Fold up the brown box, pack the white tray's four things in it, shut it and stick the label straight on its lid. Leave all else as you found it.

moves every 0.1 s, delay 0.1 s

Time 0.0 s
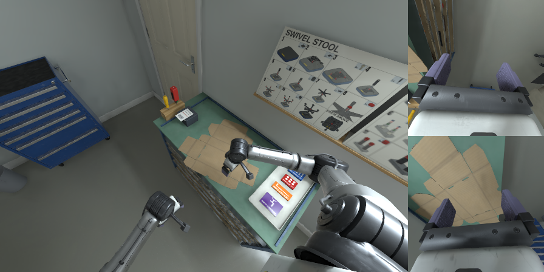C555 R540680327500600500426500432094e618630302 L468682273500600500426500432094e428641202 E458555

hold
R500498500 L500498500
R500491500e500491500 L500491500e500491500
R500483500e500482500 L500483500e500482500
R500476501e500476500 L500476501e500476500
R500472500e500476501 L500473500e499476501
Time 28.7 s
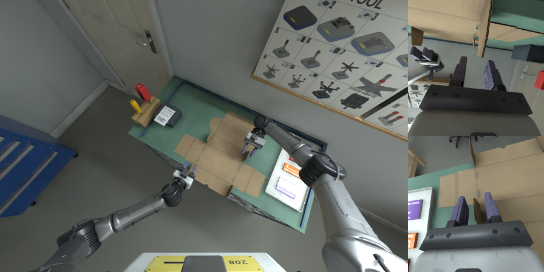C569 R561693297459549423413503549033e602628266 L489693284540550577412497548032e401649211 E500569

R497524493500500500497 L504524506
R496523491 L506522509
R494520488500500499470 L507520513500500500468
R495513490 L505513511
R498506495
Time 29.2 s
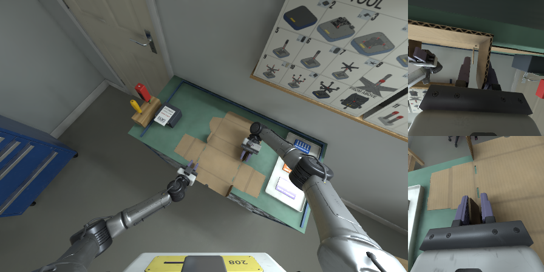C569 R558704292460549423413504549012e596632265 L492704289540550577412497548014e408652212 E500569

hold
hold
L501501500
hold
R498501497504499498500 L501501502496499502500
R497502496510499495500 L502501504490499506500e495494528
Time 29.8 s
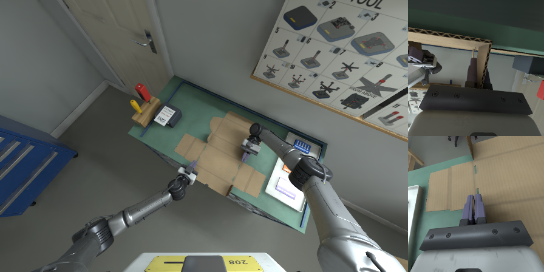C569 R559704292459550424413504549002e597632264 L492704289541550576413496549002e408652214 E500569

R496502494517499491500 L503502506483499509500
R496503492521499489500e535490485 L504503507479499511500
R496505491524499487500 L504504507477499513500
R496506491524499486500 L504505507475499514500
R496507491525499486500 L504506506474499514500
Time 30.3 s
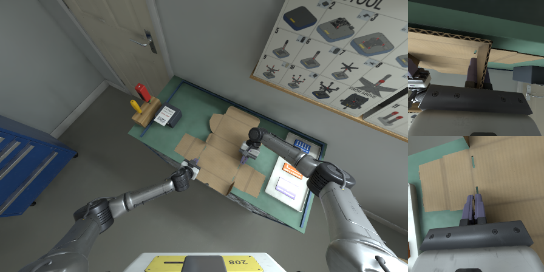C569 R557705290471579445414504551002e613628256 L493705292529579554414497550002e409648236 E500569

R496508491525498486500 L504507506474499515500
R497509492525498486500 L503508504475499515500
R497510493525499486500 L503509504475499515500
R497510493523499487500 L502509503476499514500
R498509494521499488528 L502509502478500512528
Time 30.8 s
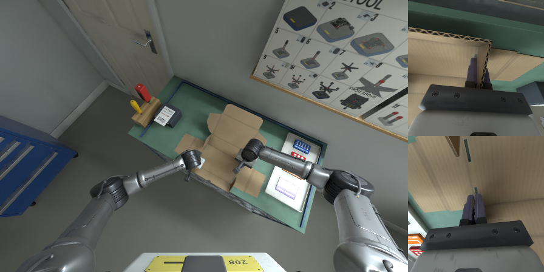C569 R555707287495599487414502552002e619627250 L495707295505599513414498551002e424645253 E500569

R498507495513499492500 L501506501486500508500
L500504499494500504500
R499503498500500499500
R500502499500500500500
hold
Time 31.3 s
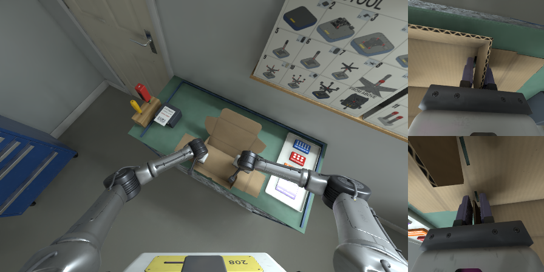C569 R555709285504600503414502552027e618629249 L496709296496600496414498552023e429644257 E500569

R500502499500500500506 L500502499500499500509
R498503495498499501500 L502503502501498499500
R494505490496497504500 L505505507503497497500
R492507486496497504500 L508507511503498497500e506499504
R492509484 L508508513502499498500
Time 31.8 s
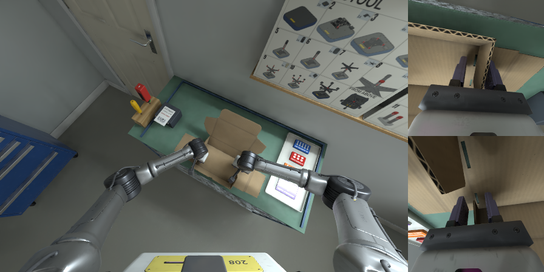C569 R553709284500600501413500549036e619630248 L497710298499600499413500549036e431644257 E500569

R492510483e496506498 L507510513
R492511482499500500488 L506510511
R495508487 L505508508
R499505492499500500464
hold
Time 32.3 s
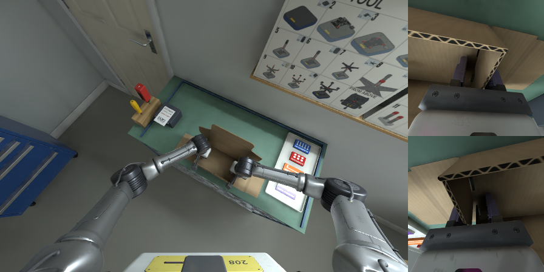C569 R550712277500600501413500549036e618631247 L501712305500600499413500549036e436643260 E500569

hold
hold
hold
hold
hold
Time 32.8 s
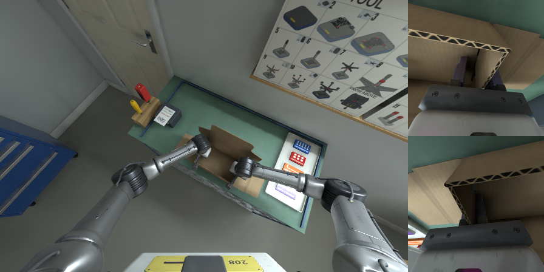C569 R550712277500600500413500549003e618631247 L501712305500600500413500549036e436643260 E500569

hold
hold
Re498509487
Re495517475
Re493521469
Re490521469
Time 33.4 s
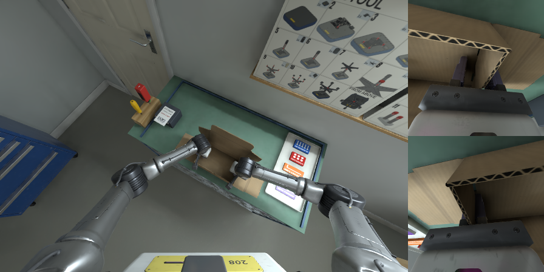C569 R550712277500600500413500549002e616637239 L501712305500600500413500549036e436643260 E500569

Re488521470
R499503499e486520470
Re483520470
Re480519470
Re478519470
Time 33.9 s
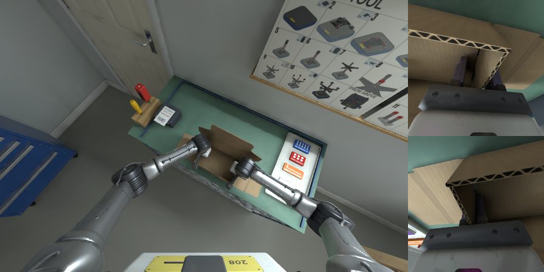C569 R550712277500600500413500549002e609646224 L501712305500600500413500549036e436643260 E500569

Re475518470
Re472517471
R498502498e470516472
Re468515474
Re477510483
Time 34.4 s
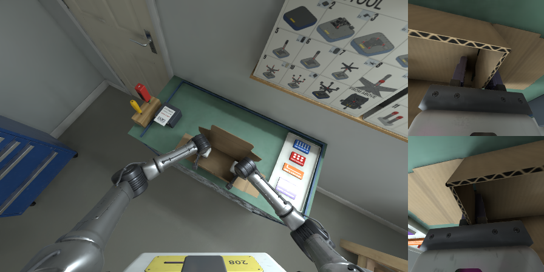C569 R550712277500600500413500549002e595655210 L501712305500600500413500549036e436643260 E500569

R499502499
hold
hold
L499480499
R500502499500499500500 L498457499499500499500
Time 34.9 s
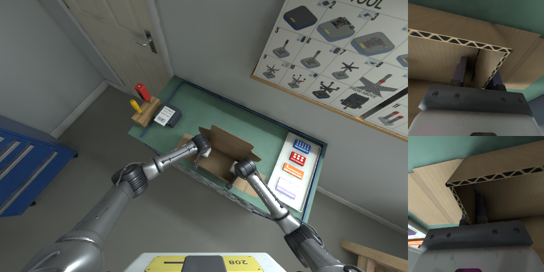C569 R550712277500600500413500549002e593655208 L501710304500600500413500549036e435642260 E500569

R500502499501499502500 L494443503497500495500
R500502499502500505500 L488446506494500491500
R500502499504500507500 L478453511492500487500
R500501499504500508500 L468461517491500485503
R500501499504500508500 L459471521491500484500e462485501
